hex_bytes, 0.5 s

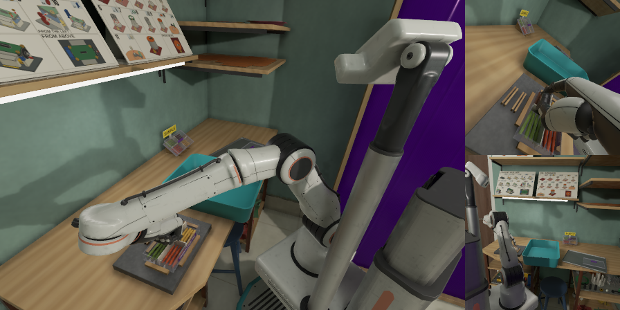R -201 587 452, 1 100 7, 34 -7 94, 0, tips 46 111 134, 41 156 173, 8 57 91, -14 54 84, -31 53 78. Base. Camera 652, 2 49 87, 100 -4 0

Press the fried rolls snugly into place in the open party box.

7D47D97CC800800800FFF800800800800800800800800800800800800800800800800800800
